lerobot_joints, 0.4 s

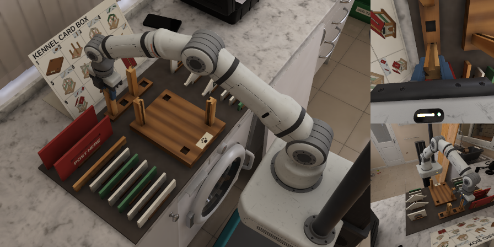R joints -8 53 63 0 64 102, 747 96 129, 1 0 -100, -100 6 -1, 26. Torso joints 607. Base. Camera 25 716 1213, 32 -49 -81, -84 -54 0
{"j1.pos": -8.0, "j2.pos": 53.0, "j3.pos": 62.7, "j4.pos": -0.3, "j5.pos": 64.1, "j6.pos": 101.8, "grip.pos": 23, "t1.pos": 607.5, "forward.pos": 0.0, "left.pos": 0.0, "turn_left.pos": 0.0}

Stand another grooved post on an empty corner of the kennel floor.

{"j1.pos": -7.8, "j2.pos": 50.5, "j3.pos": 61.8, "j4.pos": -0.1, "j5.pos": 67.6, "j6.pos": 97.9, "grip.pos": 0, "t1.pos": 607.5, "forward.pos": 0.0, "left.pos": 0.0, "turn_left.pos": 0.0}
